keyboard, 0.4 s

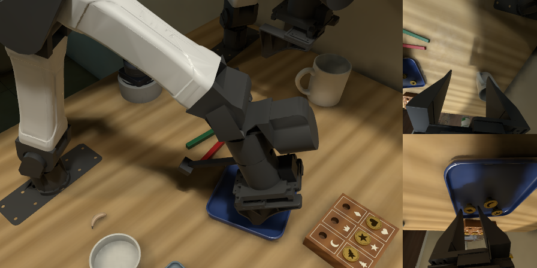R 94 557 351, 41 91 -10, 22 1 98, 33. L 151 428 668, 1 100 4, 63 -4 77, 75. Camera 582, 0 72 69, 100 0 0

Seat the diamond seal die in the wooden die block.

R> x11
